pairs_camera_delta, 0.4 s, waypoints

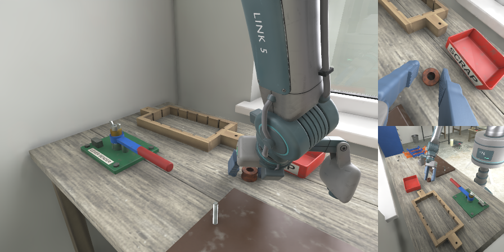R 158 99 526, 8 41 91, 99 2 -10, 48. Camera 333, -3 -91 -42

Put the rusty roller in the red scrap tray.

position x=-1 y=+0 z=+0 rotation rx=+0.0 ry=-0.1 rz=+0.1 grip=-48
